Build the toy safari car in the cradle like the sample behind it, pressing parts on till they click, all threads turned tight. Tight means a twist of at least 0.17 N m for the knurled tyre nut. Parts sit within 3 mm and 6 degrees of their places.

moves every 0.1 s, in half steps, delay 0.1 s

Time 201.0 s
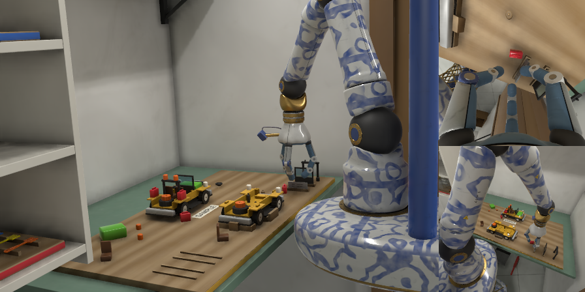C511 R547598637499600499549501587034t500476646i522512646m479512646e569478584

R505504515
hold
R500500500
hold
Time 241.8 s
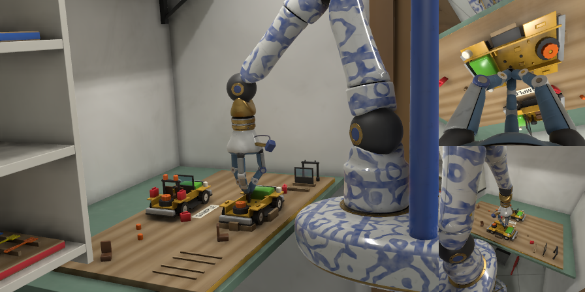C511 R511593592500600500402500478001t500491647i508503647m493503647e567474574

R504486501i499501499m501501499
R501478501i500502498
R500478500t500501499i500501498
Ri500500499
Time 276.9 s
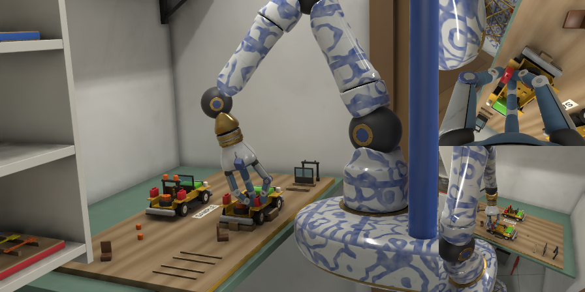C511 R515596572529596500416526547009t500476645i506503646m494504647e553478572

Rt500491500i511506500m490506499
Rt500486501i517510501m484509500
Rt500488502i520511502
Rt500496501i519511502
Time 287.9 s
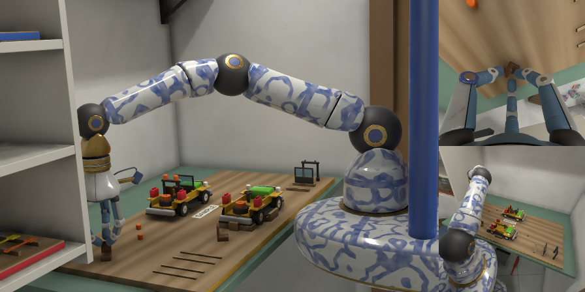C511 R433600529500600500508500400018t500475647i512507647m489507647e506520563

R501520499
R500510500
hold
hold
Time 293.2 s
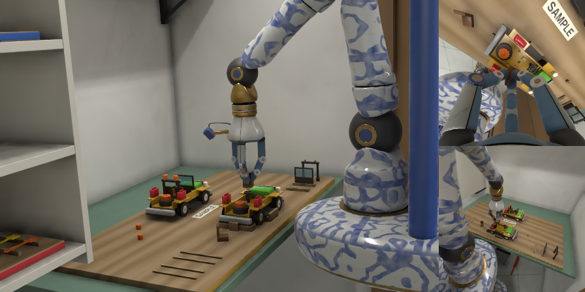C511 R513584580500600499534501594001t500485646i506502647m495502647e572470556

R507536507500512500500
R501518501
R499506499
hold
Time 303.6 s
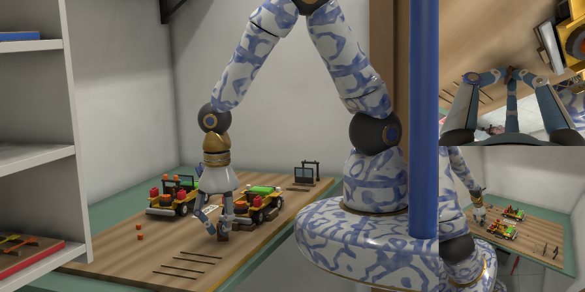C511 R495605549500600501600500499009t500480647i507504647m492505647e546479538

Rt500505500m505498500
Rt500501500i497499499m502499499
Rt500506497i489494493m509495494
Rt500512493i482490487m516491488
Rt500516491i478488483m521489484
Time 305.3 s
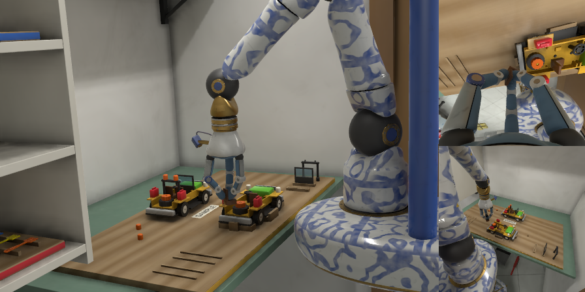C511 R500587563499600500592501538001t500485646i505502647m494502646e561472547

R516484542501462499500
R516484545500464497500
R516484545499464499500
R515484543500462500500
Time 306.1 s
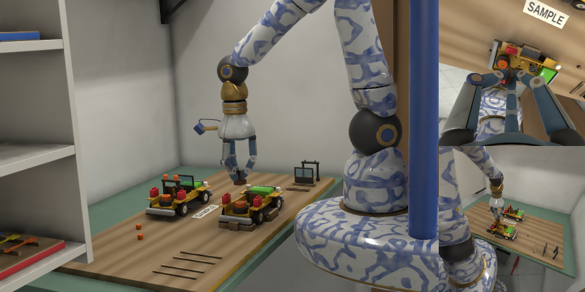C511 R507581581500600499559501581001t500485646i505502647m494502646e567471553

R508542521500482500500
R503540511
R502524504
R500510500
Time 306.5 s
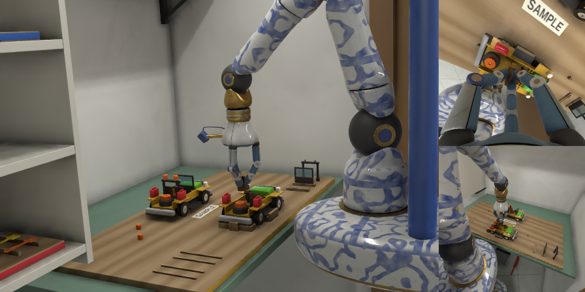C511 R509588586500600499547501589001t500485646i505502647m494502646e561472553

hold
hold
R500500500
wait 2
R500504500501498501500
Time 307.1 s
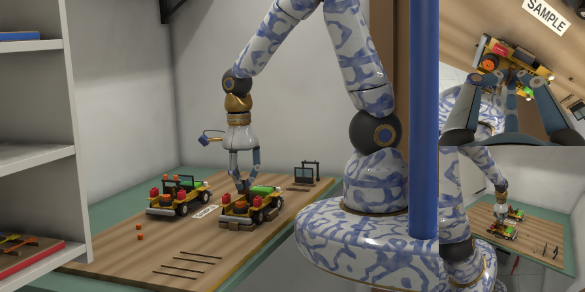C511 R509589586500600499547501588001t500485646i505502647m494502646e560473553

R499508499506498503500
R499512499507500504500
R499514499507500504500
R501520501
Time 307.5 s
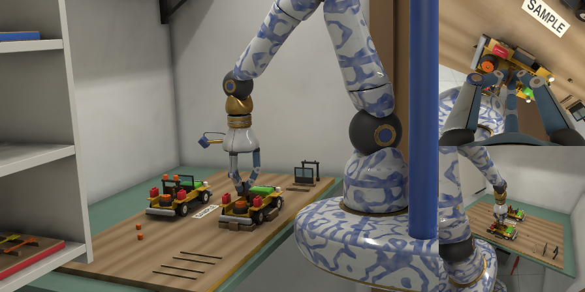C511 R508591586498600502546499589001t500485646i505502647m494502646e560473553

R501524501503500500500
R499522501
R500518500
R500512500
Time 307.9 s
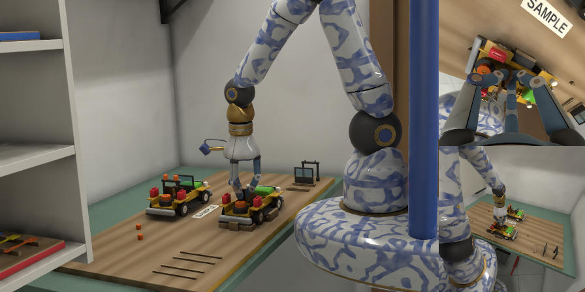C511 R508595586498600505546497589001t500485646i505502647m494502646e557474552

hold
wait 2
R500500500
hold
hold
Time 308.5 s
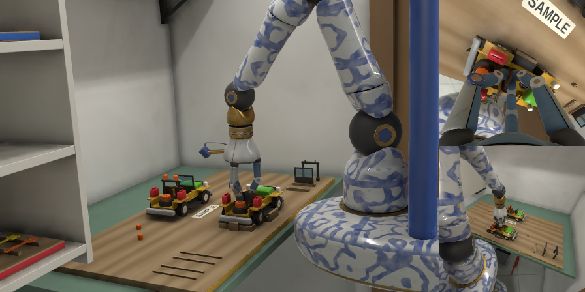C511 R508597586497600505546497589001t500485646i505502647m494502646e555474552

Rt500521488i471484475m528485477
R500502500t500523486i469483472m530484474
R500508500t500524486i468483471m530484473
R500516500
R500522500t500523486
R500528500500500500500
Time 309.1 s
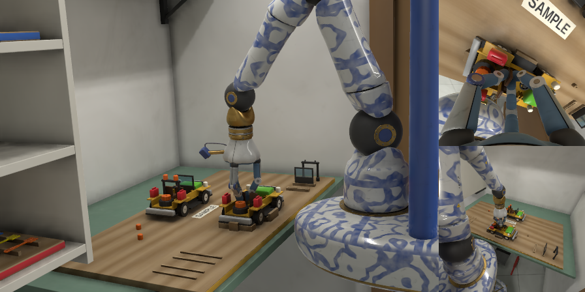C511 R508597586497600505546497589000t500486645i504502646m494502646e555474552

R503528500i469483472
hold
hold
R500518500
R500510500
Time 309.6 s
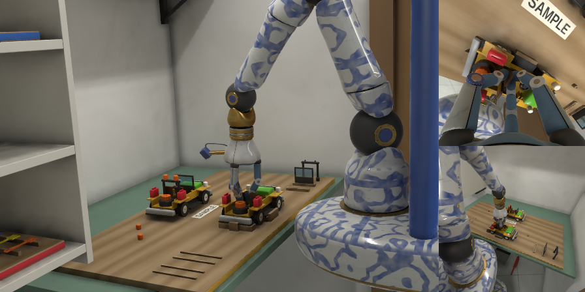C511 R508597586496600505546498589000t500486645i504501646m494501645e555474553

R500500500
R500494500
R500494500
hold
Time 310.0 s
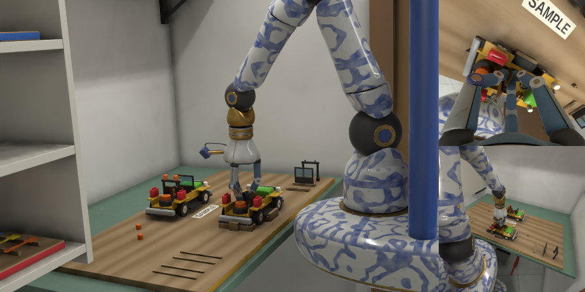C511 R508597586497600504546497589000t500486645i504502646m494502645e556474553

R500496500
hold
hold
hold
R500502500t500512494i483490488m517491489
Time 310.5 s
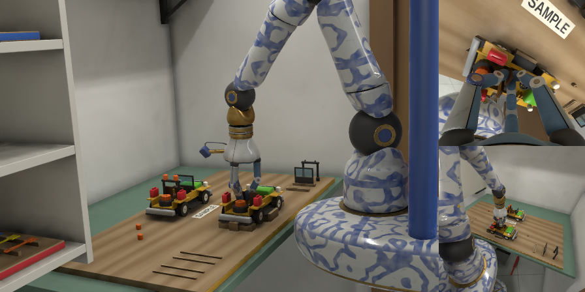C511 R508596586497600505546497589000t500486645i504502646m494502645e556474552

R500504500t500499500i499500500m501500500
Ri501500500m499500500
R500502500t500499499i501501499m499501499
Rt500499499i501500499m499500499
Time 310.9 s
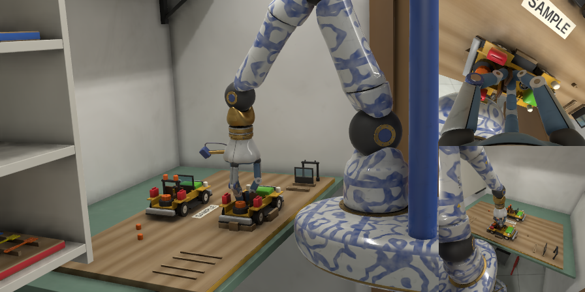C511 R508597586497600505546497589004t500484646i505503647m493503647e555474552

Rt500498499i502501499m498501499
Rt500490501i511506500m490506500
Rt500487501i518510500m487508500
Rt500490501i520511500m488508501
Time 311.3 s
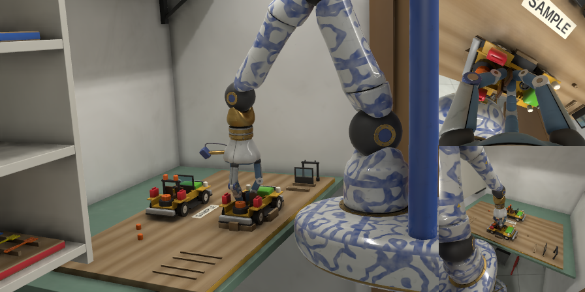C511 R508597586497600505546497589010t500480645i507504646m490505646e555474552

Rt500497501i520511501m493505501
Rt500502501i517510503
Rt500503500i509505502
Rt500503500i497499501
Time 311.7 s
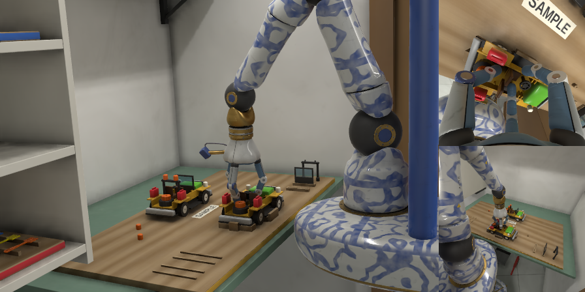C511 R508597586497600505546497589040t500472647i527515645m479512646e555474552

Ri493496501m498501501
Ri493496500
Rm498502501
hold
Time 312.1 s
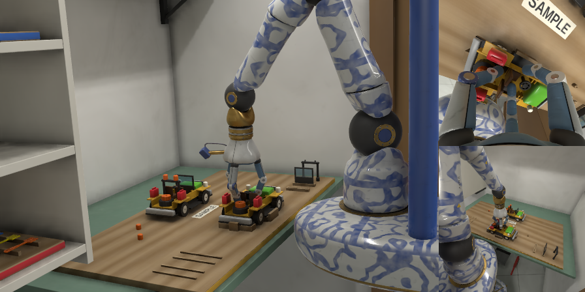C511 R508597586497600505546497589036t500475647i524514647m479512646e555474552

hold
R500494500m497502501
R500484500
R500472500m499501500
R500466500m501500500
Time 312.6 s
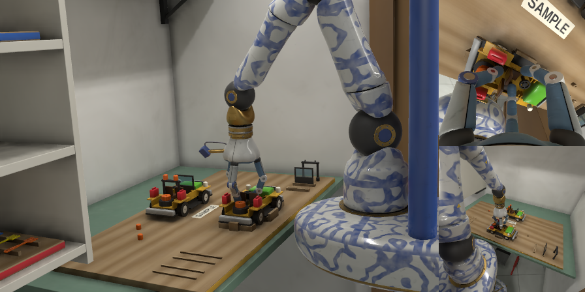C511 R508596586497600505546497589036t500475647i522513646m477513647e556474552

R500472500
R500480500m501499500
hold
R500496500
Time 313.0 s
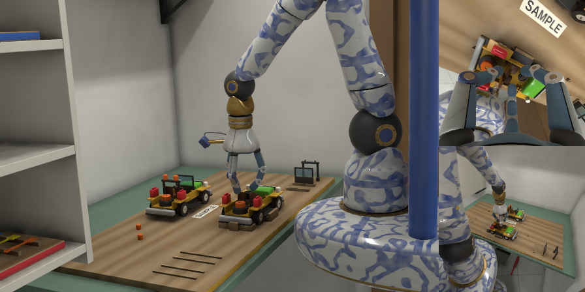C511 R508590586497600505546497589036t500475647i522513646m478513647e562472553

hold
hold
R503488506t500505500i496498500m505497500
R511480515
R528486537t500505500i496498500
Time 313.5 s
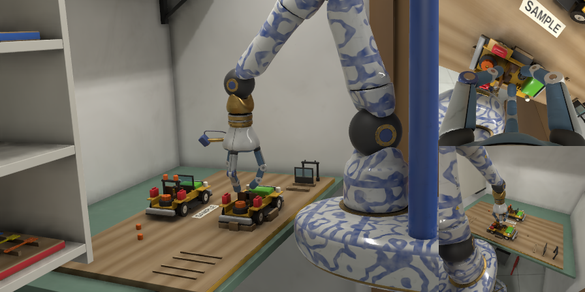C511 R508589586497600505546497589034t500475647i522513646m479512647e563472553

R544496559499500499500t500501500i499500500m502499499
R556502578t500509496i489494495m512493494
R563504591499500499500t500501500i499499500m501500500
R568504595499500499500t500506498i493496497m507496497
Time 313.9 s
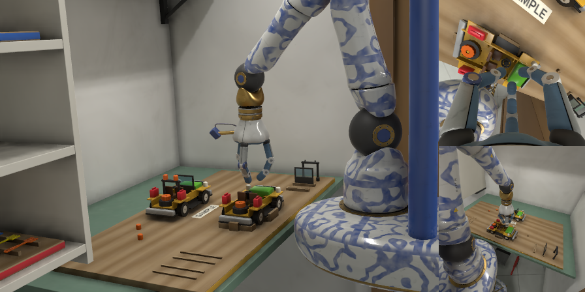C511 R516587598497600504546498589022t500481646i517510646m485509646e566471556

R568504595t500497502i503501503m495503503
R566506593499498499500i502501502
R566504596
R566504596
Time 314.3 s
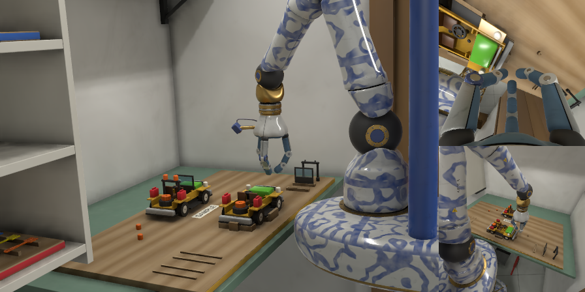C511 R530588618498600502546499589018t500483646i515509646m486508646e562473562

R568504595500500497500t500499500
R566504593m499500500
R565504592499500499500
R562504584
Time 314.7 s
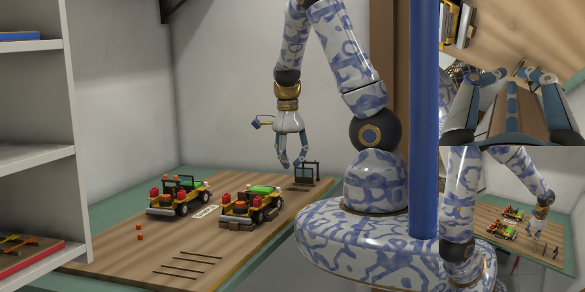C511 R544589638499600501545500589022t500481646i516509647m484509647e555477573

R553506573
R535512548501498499500
R518518525
R506514508501500499500
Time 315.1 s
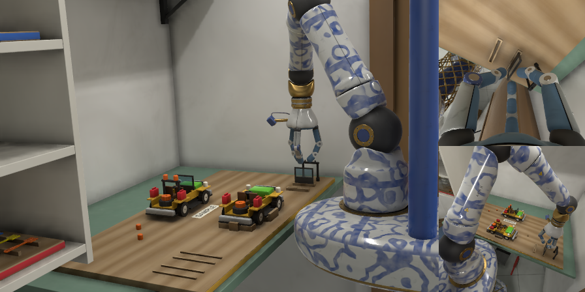C511 R555591653499600499545501589022t500481646i516509647m483509647e553483586

hold
hold
R500498500
hold
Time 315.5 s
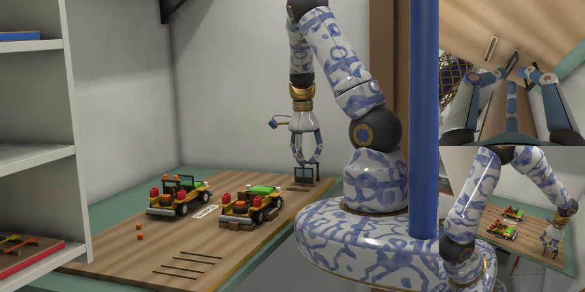C511 R556592654500600500545500589022t500481646i516509647m483509647e553484587

hold
hold
R499512499501500501500
R496524499
R497530500
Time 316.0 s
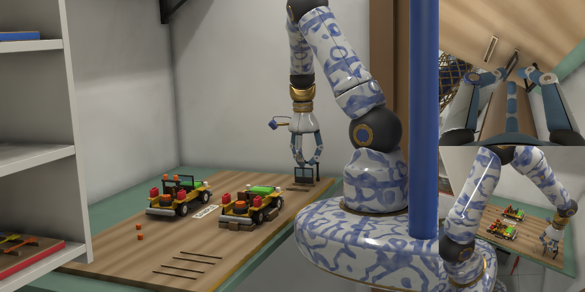C511 R556594654499600500545500589022t500481646i516509647m483509647e553484587

R500526500
R501516499
R500506500
hold
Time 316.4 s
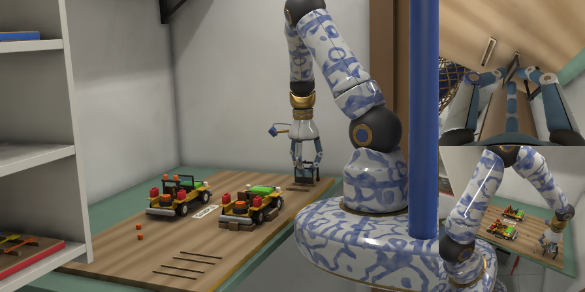C511 R556599654499600500545500589022t500481646i516509647m483509647e551486590

hold
Rt500502500i497498500m503498500
Rt500505500i496497500m505497500
Ri495497500
Rt500505500i495497500m505497500
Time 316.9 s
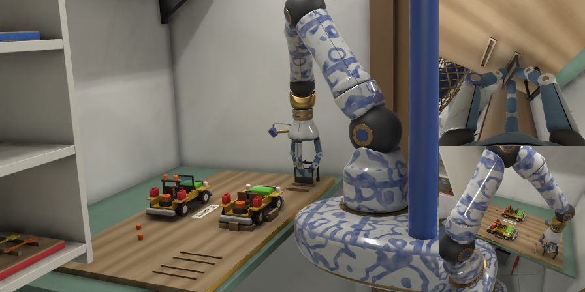C511 R556599654499600500545500589016t500484647i514508647m486508647e551486590

Rt500505500i495497500m505497500
Rt500505500i495497500m505497500
Rt500505500i495497499m506497499
Rt500499500m506497499
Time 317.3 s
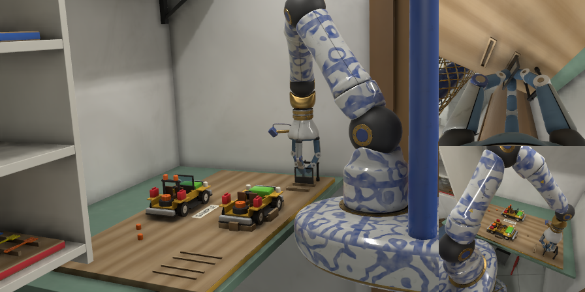C511 R556599654499600500545500589005t500489647i509505647m491505647e551486590

Rt500506497i493495495m508495495
Rt500512493i486491490m513491490
R500498500t500517490i480489485m519489485
R500488500
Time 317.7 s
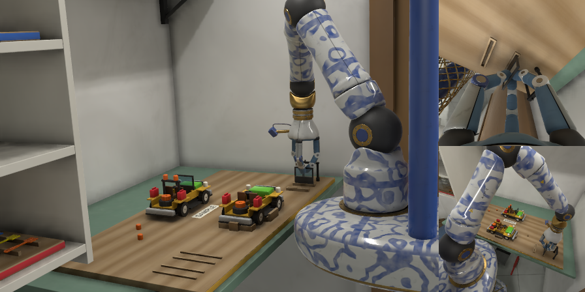C511 R556599654499600500545500589000t500490646i506503646m495503646e551486590

R500478500
R499466499t500515492
R498460496
R488464478
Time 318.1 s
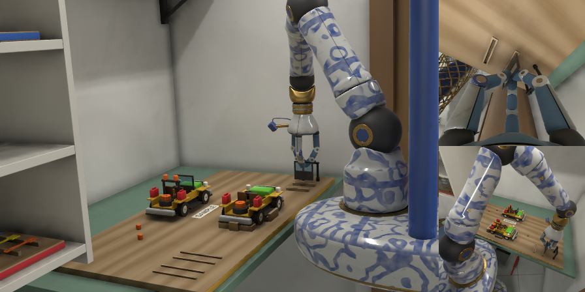C511 R555593654499600501545500589000t500491646i506503645m495504646e552484588

R473472459e502478456
R458478437e505474442
R449482423
R445482415497502500500
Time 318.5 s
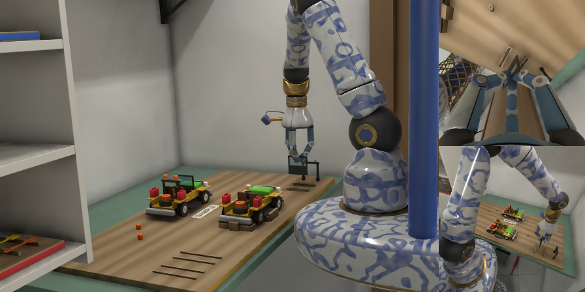C511 R549588644499600501545500589000t500491646i506503645m495504646e554479578

R444482413497502500500
R442482412
R442482412
R442482412
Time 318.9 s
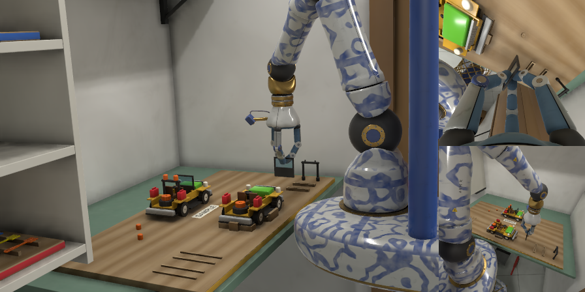C511 R537584625499600501546500589000t500491646i506503645m495504646e561474565

R442482412
R442482412497502500500
R445484415
R452494426
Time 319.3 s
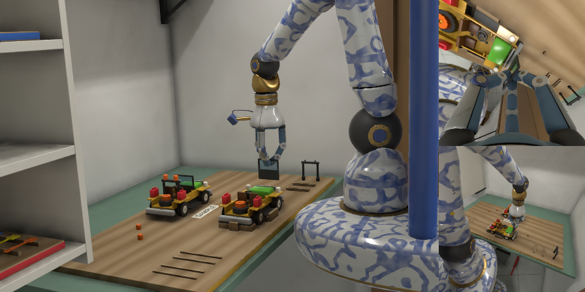C511 R525580607499600500546500589000t500491646i506503645m495504646e570471558

R461506439
R476518464
R491522486
R499514499
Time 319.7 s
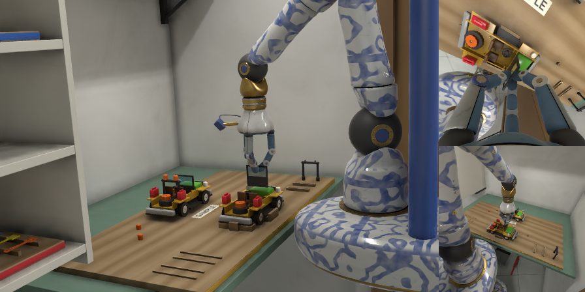C511 R518582596499600500546500589000t500491646i506503645m495504646e571471556

hold
R500500500500500500500
hold
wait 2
R499502501497500494500
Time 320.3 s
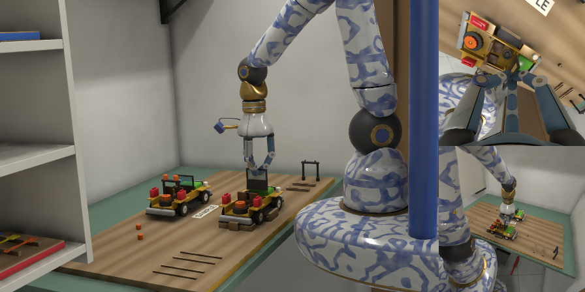C511 R518583596499600500546501589000t500491646i506503645m495504646e569471556

R494506503494502489500
R490510505494502486500
R490512502492502488500
R494512500
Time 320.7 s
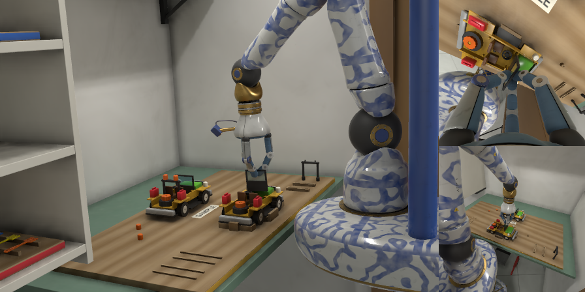C511 R517585596506600496547500588000t500491646i506503645m495504646e563472556

R496512502
R499510501
R499510501
R500508500503500506500
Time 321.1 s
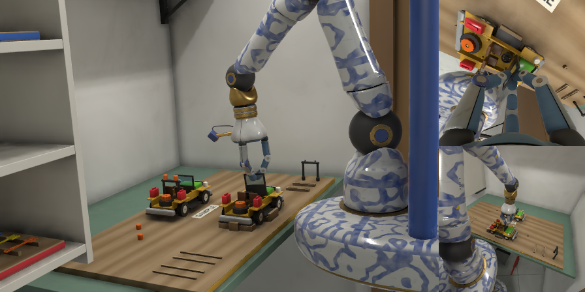C511 R517587596509599494548501588000t500491646i506503645m495504646e557474557

R506506497506500508500
R508504497506500511500
R507506495505500510500
R504510498505500507500
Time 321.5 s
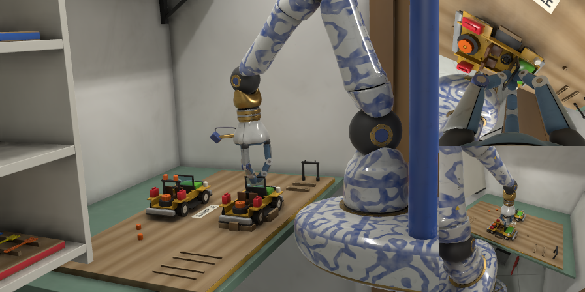C511 R517589596504600497548501588000t500491646i506503645m495504646e560473557

R503512500503500506500
hold
hold
hold
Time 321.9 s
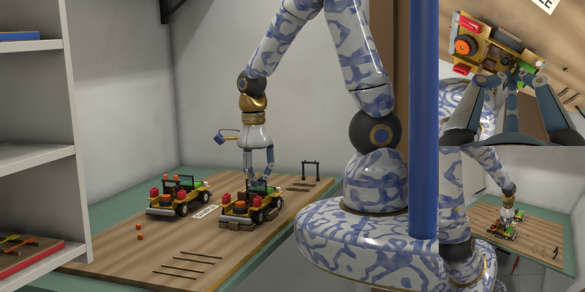C511 R518591596499600499548501588000t500491646i506503645m495504646e562472557

hold
R500500500
hold
hold
Rt500508496i490494494m509494494
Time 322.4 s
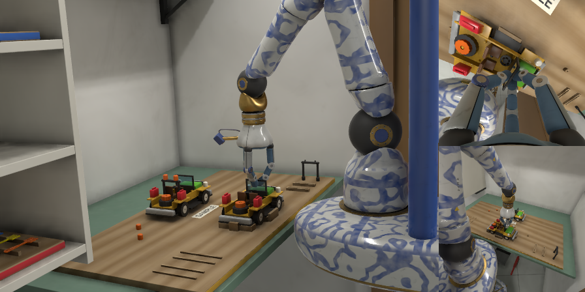C511 R518591596499600499548501588000t500491646i506503645m495504646e562472557

Rt500499500i499500500m501500500
Ri501500500m499500500
Rt500499500i501501500m499501500
Rt500499499i502501499m498501499
Rt500498499i502501499m498501499
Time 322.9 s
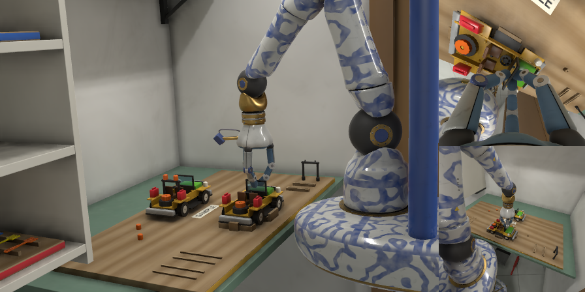C511 R518591596499600499548501588004t500488647i508505646m493505646e562472557

Rt500493500i506503500m493504500
Ri506503501
Rt500496501i506503501m494503501
hold
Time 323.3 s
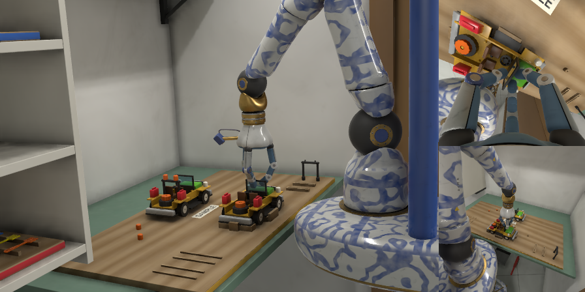C511 R518591596499600499548501588016t500482646i513507646m487508646e562472557

hold
Rm499500500
hold
hold
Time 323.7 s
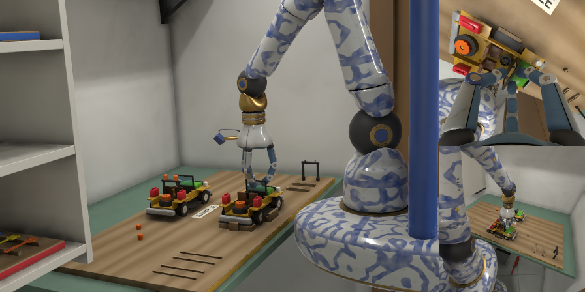C511 R518591596499600499548501588019t500482647i515509646m485509646e562472557

hold
R500486500
R501472501
R510464512
R520466529
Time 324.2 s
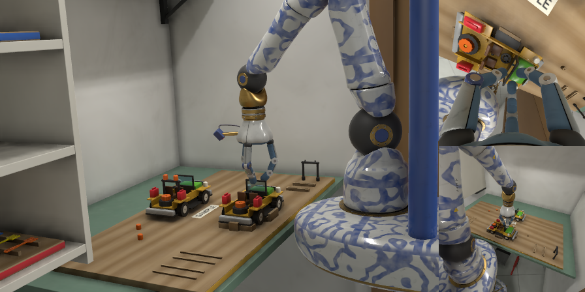C511 R518587596499600499548501588020t500482647i515509646m485509646e565472556

R536480555
R549496577500498500500
R556506590
R561506596
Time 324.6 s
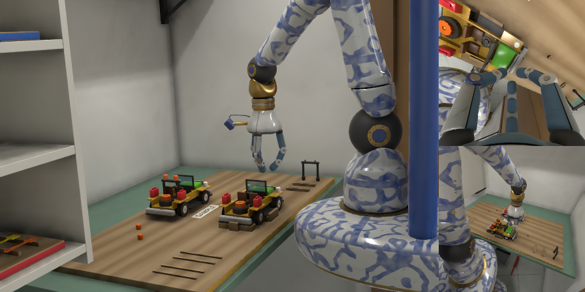C511 R526584609499600499547501588020t500482647i515509646m485509646e567471558

R562506598
R562506598
R562506598
R562506598503498500500
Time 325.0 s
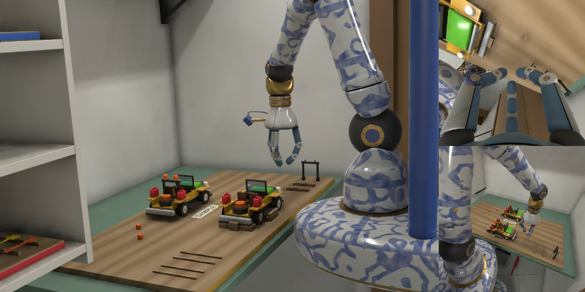C511 R539585629499600498547502588020t500482647i515509646m485509646e560474566

R562506598e467528562
R561506596
R561506596501498499500
R562506595
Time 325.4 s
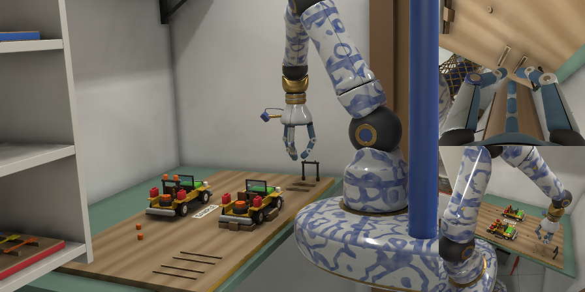C511 R552586650499600499546501589020t500482647i515509646m485509646e553480579

R556506587
R547506573503500500500
R529512548
R515518525
